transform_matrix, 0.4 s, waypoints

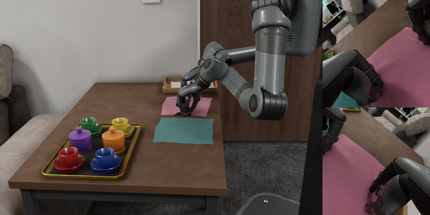R 478 26 17, -1 8 -100, 81 59 4, 19, tips 16 16 123, 24 51 125, 6 52 124, -13 40 67. L 403 159 14, 5 -6 -100, -93 -37 -2, 0, tips 17 -36 120, 23 -45 122, 6 -52 121, -13 -41 64. Base. Camera -338 1290 584, 57 -73 -38, -80 -60 -4
right matrix: -0.588 0.809 -0.012 0.478 0.806 0.587 0.077 0.026 0.070 0.036 -0.997 0.017; gripper: 0.019; thumb: 0.016 0.016 0.123; index: 0.024 0.051 0.125; middle: 0.006 0.052 0.124; ring: -0.013 0.040 0.067
left matrix: 0.371 -0.927 0.046 0.403 -0.926 -0.373 -0.055 0.159 0.068 -0.022 -0.997 0.014; gripper: 0.000; thumb: 0.017 -0.036 0.120; index: 0.023 -0.045 0.122; middle: 0.006 -0.052 0.121; ring: -0.013 -0.041 0.064
base: 0.000 0.000 0.000

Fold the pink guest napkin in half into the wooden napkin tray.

right matrix: -0.586 0.810 -0.014 0.477 0.807 0.585 0.077 0.026 0.071 0.034 -0.997 0.013; gripper: 0.000; thumb: 0.019 0.048 0.116; index: 0.023 0.038 0.119; middle: 0.006 0.039 0.118; ring: -0.013 0.040 0.064
left matrix: 0.371 -0.927 0.049 0.403 -0.926 -0.373 -0.054 0.159 0.068 -0.025 -0.997 0.012; thumb: 0.017 -0.035 0.124; index: 0.023 -0.047 0.124; middle: 0.006 -0.053 0.125; ring: -0.013 -0.041 0.067
